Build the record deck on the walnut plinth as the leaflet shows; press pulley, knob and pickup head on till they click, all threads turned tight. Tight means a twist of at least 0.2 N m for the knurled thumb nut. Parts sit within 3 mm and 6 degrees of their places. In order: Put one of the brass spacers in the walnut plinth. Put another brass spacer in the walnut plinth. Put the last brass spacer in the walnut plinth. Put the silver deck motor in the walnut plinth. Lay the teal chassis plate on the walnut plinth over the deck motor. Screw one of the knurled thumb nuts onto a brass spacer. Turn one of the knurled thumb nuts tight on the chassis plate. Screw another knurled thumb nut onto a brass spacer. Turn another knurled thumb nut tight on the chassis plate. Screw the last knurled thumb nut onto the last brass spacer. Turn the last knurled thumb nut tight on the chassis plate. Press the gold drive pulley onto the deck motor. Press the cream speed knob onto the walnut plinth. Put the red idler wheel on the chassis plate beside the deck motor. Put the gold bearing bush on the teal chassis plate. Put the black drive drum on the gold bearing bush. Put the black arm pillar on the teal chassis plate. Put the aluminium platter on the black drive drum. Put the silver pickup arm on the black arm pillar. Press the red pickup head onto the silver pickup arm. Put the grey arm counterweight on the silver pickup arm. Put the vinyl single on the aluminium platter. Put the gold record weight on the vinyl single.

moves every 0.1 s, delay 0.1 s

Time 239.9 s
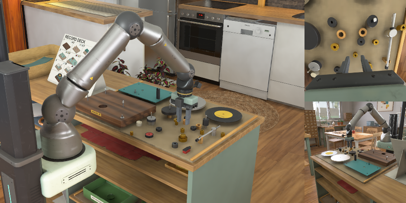C522 R538682631500600500575500434034e483566587

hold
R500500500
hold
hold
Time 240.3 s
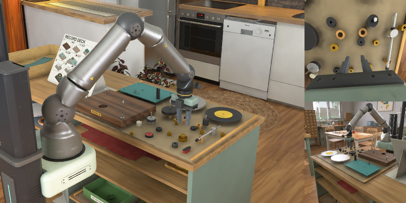C522 R538682631500600500575500434034e483567587

hold
R496497498
R491494495
R484495491
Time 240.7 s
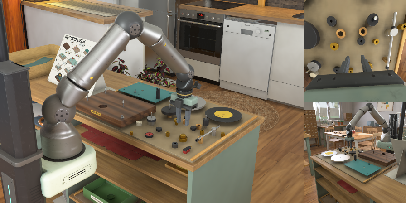C522 R536681629500600500575500434034e481565586

R480498489
R483502490
R490504494
R496504497
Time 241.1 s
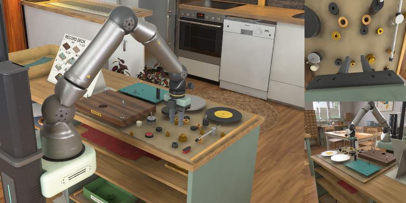C522 R529681626500600500575500434034e477561584

R499502499
hold
R500501500
hold
hold
